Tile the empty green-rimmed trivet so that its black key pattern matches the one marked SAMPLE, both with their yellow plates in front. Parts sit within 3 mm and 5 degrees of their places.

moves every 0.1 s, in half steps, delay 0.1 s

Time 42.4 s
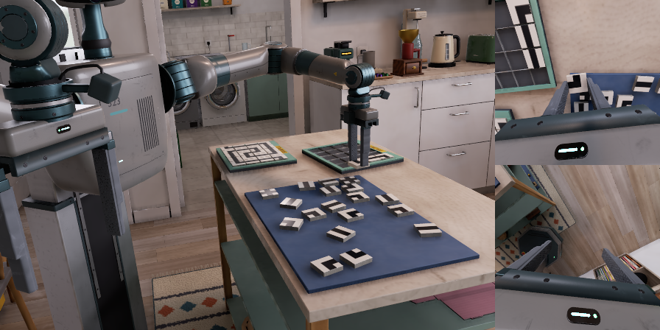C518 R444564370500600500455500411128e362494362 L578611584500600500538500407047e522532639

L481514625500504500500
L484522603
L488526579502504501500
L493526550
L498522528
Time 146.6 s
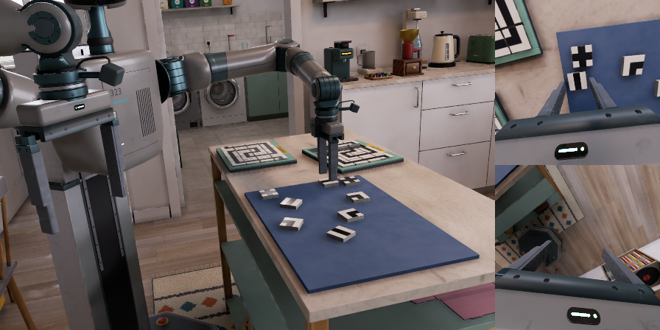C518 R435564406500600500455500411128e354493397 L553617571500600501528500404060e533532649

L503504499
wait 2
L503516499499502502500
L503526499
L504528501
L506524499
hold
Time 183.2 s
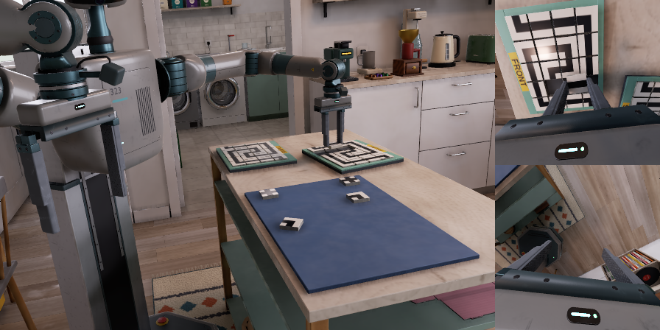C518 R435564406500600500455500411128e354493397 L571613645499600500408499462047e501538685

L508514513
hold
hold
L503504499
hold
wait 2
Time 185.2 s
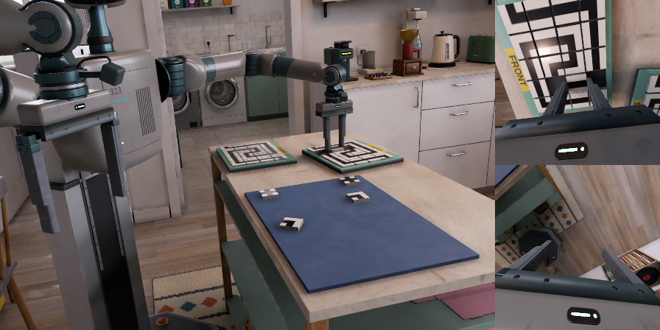C518 R435564406500600500455500411128e354493397 L572619649500600500406500465047e501539685

hold
hold
hold
L501500498
L501488498
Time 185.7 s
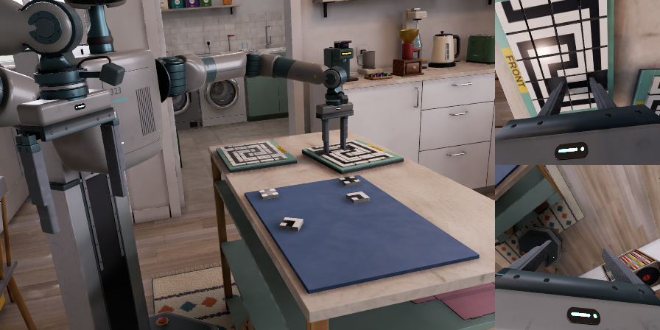C518 R435564406500600500455500411128e354493397 L573620649500600501406500465060e501539684

L501474496
L497466483500504500500
L488464463500508500500
L477468434500514500500
L469476407499516502500
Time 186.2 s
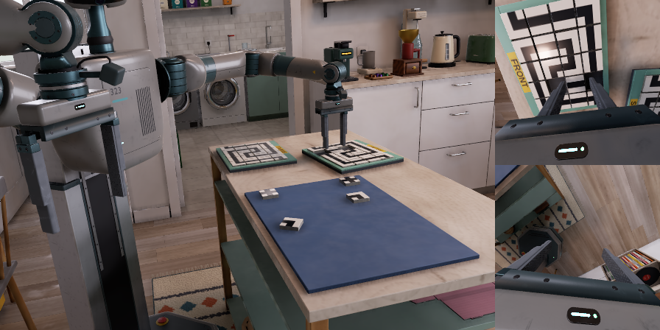C518 R435564406500600500455500411128e354493397 L571615646500600501406500467060e501539685

L462486385499518502500
L456494372499518502500
L451500366500518500500
L450502363500518500500
L448502362499518502500e538496468
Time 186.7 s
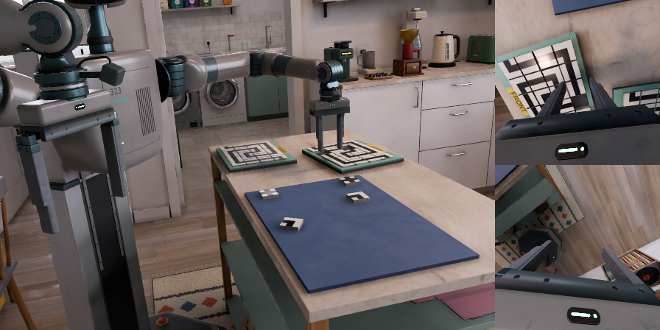C518 R435564406500600500455500411128e354493397 L563612623500600501402500479060e505539681

L448502362499518502500e546496461
L448504362499518502500e550492454
L450504363499518502500e553496446
L450502363499520502500
L450502363499520502500
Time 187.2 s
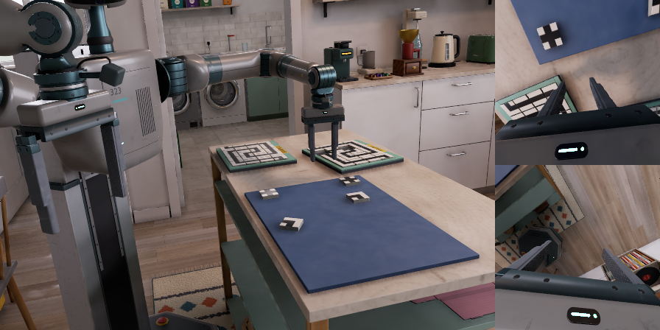C518 R435564406500600500455500411128e354493397 L553612596500600501400500491060e517539671

L448502362499520502500
L450504363499518502500
L451504361499518502500
L451504361500518500500e561496394
L449504360500518500500
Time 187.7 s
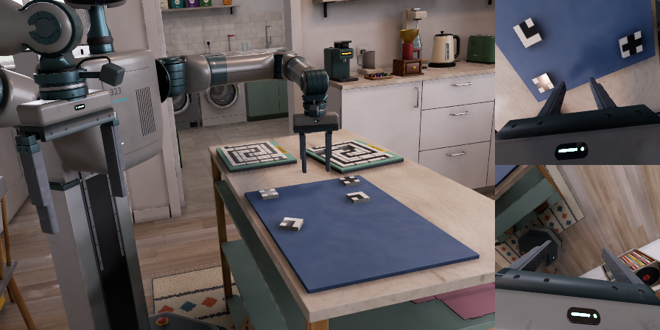C518 R435564406500600500455500411128e354493397 L543612569500600501400499503060e531540653

L451502361498518499500
L450502363497518501500
L450502363497518501500
L450504363499520502500
L451504361499520502500e529496360
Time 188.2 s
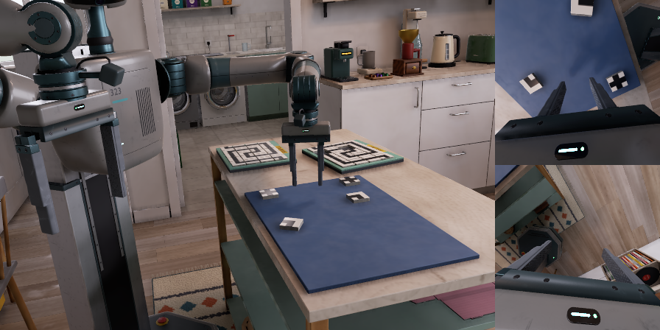C518 R435564406500600500455500411128e354493397 L534612542500600501401500516060e542541627

L451504361500520500500
L450504363500518500500
L453508369498518499500
L457516382497518501500
L467522403497516501500
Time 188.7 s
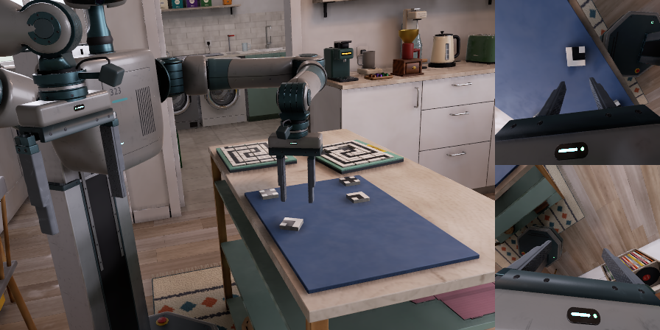C518 R435564406500600500455500411128e354493397 L524613516500600501404499528060e546542598

L474526424499514502500
L483526450500510500500
L491524470
L497516486498504499500
hold
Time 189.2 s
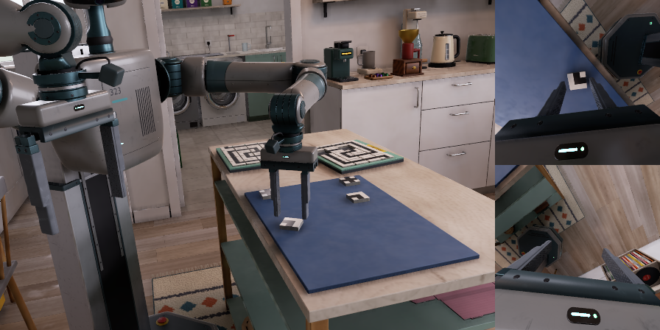C518 R435564406500600500455500411128e354493397 L519617503500600501407499536060e545545583

L503506499
hold
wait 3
L503504502
hold
hold
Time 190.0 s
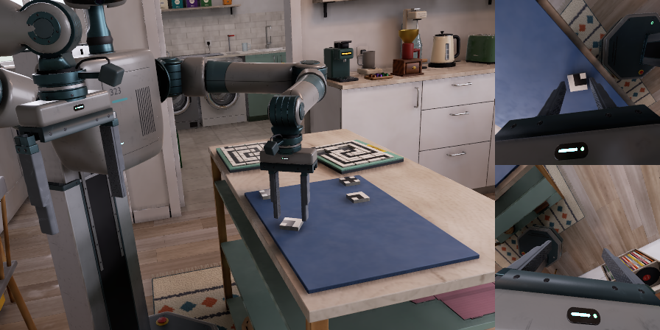C518 R435564406500600500455500411128e354493397 L519617503500600501407500536060e545546582

hold
L502512501
L502520501499498502500
L503524502
L503522502
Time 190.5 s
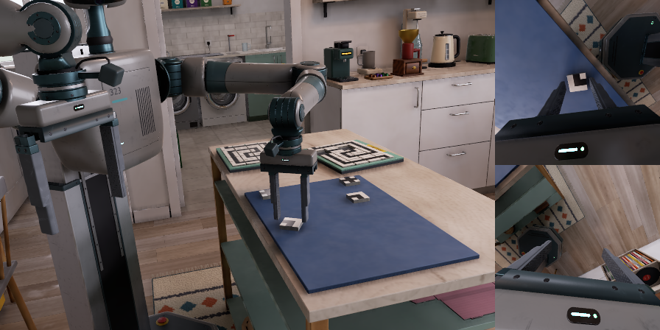C518 R435564406500600500455500411128e354493397 L519619503500600500407500536060e545546583

hold
L503510499
hold
L503504499500500500460
L503504499500500500460
L503504499500500500460
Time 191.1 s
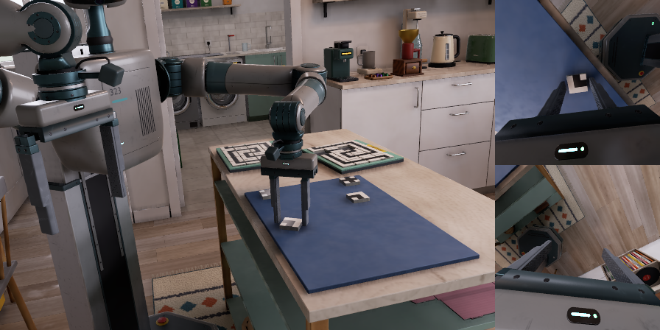C518 R435564406500600500455500411128e354493397 L519621503499600500407499536060e545548583

hold
L503502499500500500460
L502502501500500500490
L502500501500500500490
L502488501500500500490
L505472503
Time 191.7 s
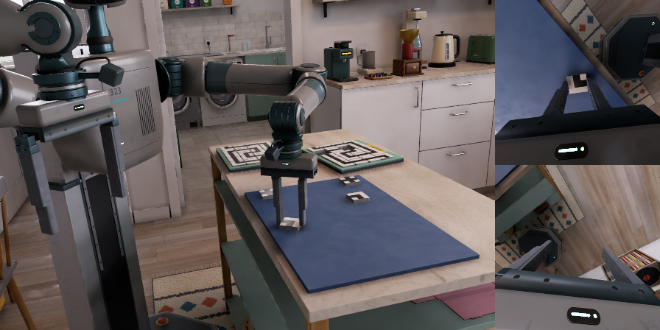C518 R435564406500600500455500411128e354493397 L519621503500600500407500536047e545548583

L510462517500496500500
L520460538500492500500
L532468567499488502500e508466578
L546474593499484502500
L555484616499484502500
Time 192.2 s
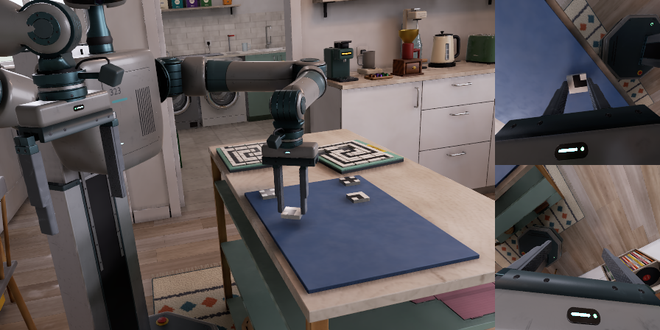C518 R435564406500600500455500411128e354493397 L521614508500600500405500533047e546544588

L559494631502482501500
L562498638502482501500
L564500642502482501500
L564502642502482501500e468486655
L564502642502482501500e461482652
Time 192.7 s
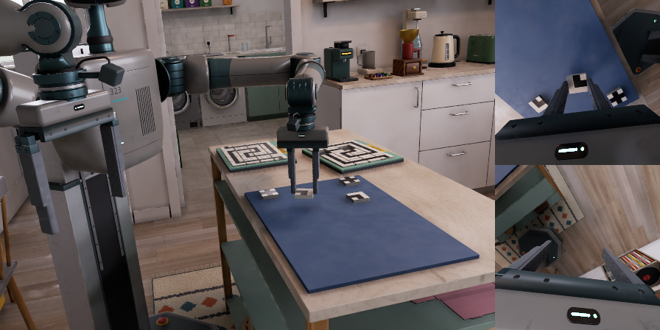C518 R435564406500600500455500411128e354493397 L532612532500600499402500521047e545542615

L564502642502482501500
L565500643500480500500
L565500643500480500500
L565502643501480498500
L564502642503482499500
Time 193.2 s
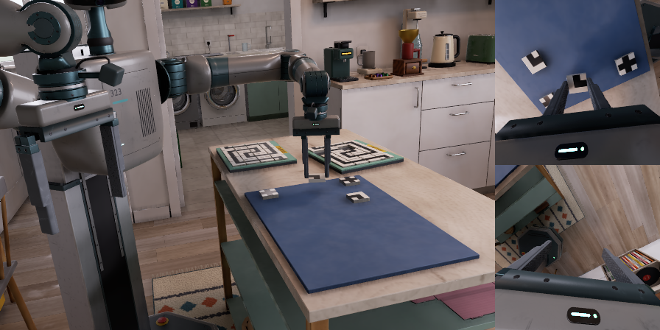C518 R435564406500600500455500411128e354494397 L544611560499600499400499509047e536540643

L564502642503482499500e426488617
L567502641502482501500e425484608
L567502641500482500500
L565500643500482500500
L564502642501482498500
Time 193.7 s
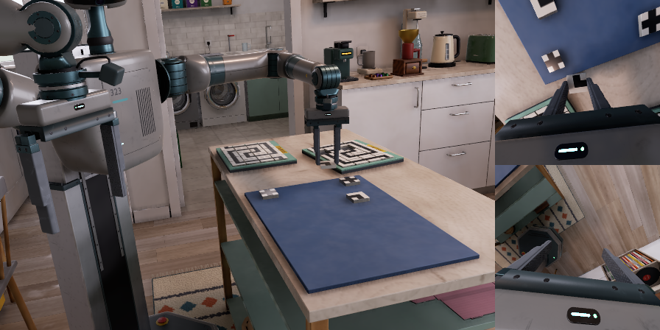C518 R435564406500600500455500411128e354493397 L556611588499600499400499496047e523539663

L564500642503482499500
L564500642503480499500
L565500643503480499500
L565502643501482498500
L565502643501482498500
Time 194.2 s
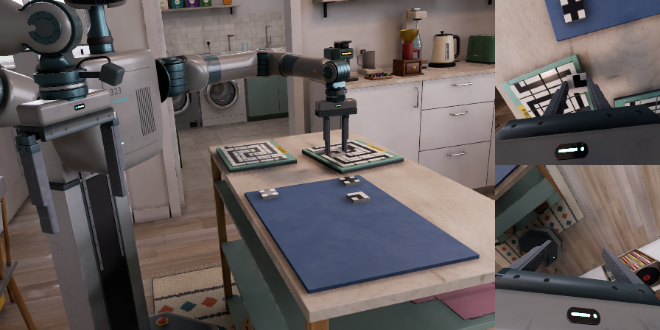C518 R435564406500600500455500411128e354493397 L568611616499600500401499484047e513539675

L565502640501482498500
L561506632501482498500
L556514622501482498500
L546520601503482499500
L537526578503484499500
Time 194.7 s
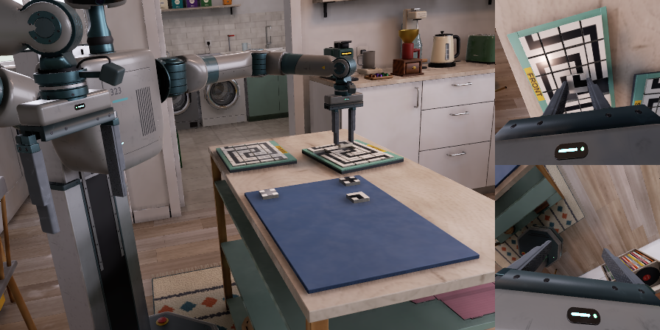C518 R435564406500600500455500411128e354493397 L580611643499600499404499472047e508539679

L527524549
L517522528
hold
L504510505500498500500
hold
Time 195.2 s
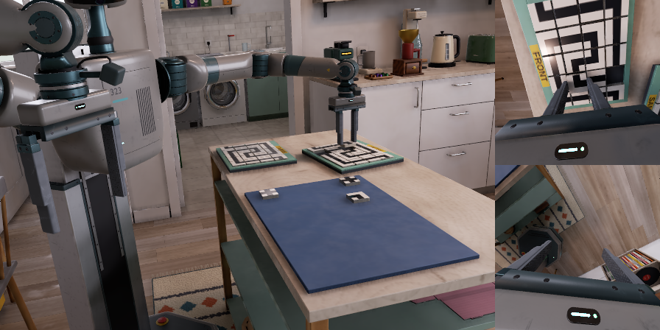C518 R435564406500600500455500411128e354493397 L585615654500600500406500465047e508540679

hold
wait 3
L502500497
L501500496
hold
hold
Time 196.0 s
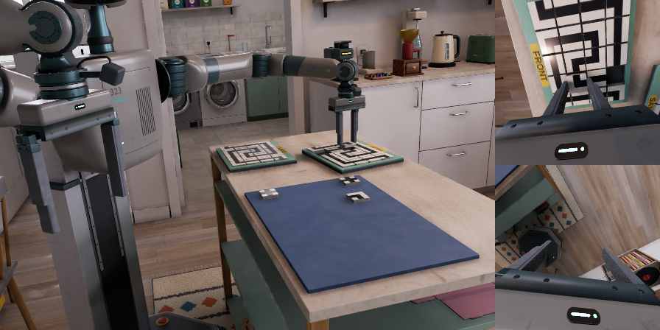C518 R435564406500600500455500411128e354493397 L585616654500600500407500464047e508540679

hold
L501510498
L501518498
L501524498
L504522498501500498500e484492516
L504516498
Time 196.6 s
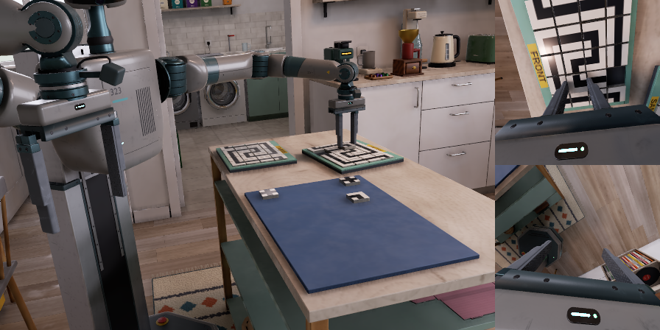C518 R435564406500600500455500411128e354493397 L585618653500600500407499464047e508541679

L501512498500500500513
L501508498500500500500
hold
hold
L503500499
L503488499
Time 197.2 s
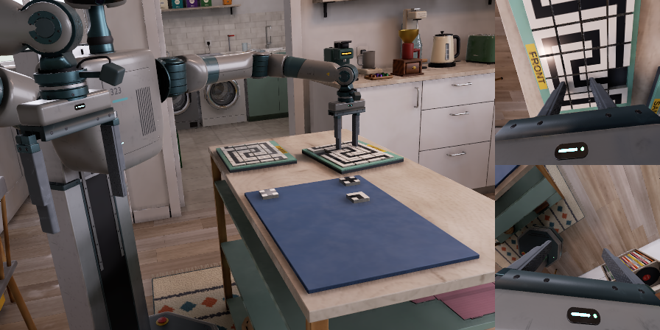C518 R435564406500600500455500411128e354493397 L585619653500600500407500464060e508540679

L502474497
L499466480
L496464459500502500500
L491468427500504500500
L488476396500504500500
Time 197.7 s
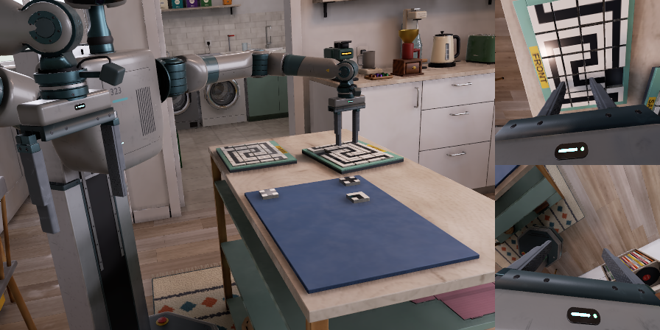C518 R435564406500600500455500411128e354493397 L584615651500600500406500465060e508539679

L482486372500504500500
L481496357502504501500
L479500348499506502500
L478504346e540496462
L478504346499506502500e542494456
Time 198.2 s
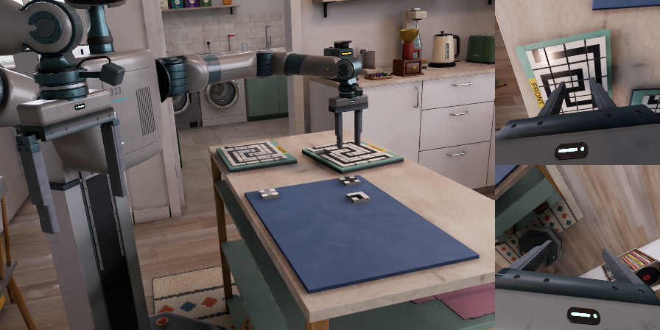C518 R435564406500600500455500411128e354493397 L581611628501600500405501467060e514539674

L479504344e546490449
L479504344500504500500e550494440
L479504344500504500500
L478506346500506500500
L478506346
